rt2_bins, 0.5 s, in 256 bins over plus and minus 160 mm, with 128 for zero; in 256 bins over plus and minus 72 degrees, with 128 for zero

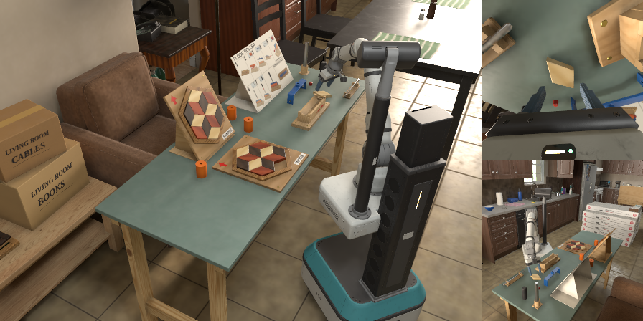R 688 -91 54, 39 10 -92, -25 97 0, 68. Base. Camera -1179 1068 1179, 75 -28 -60, -35 -93 0

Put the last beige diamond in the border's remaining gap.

0 128 128 118 128 129 128 111 128 128 128
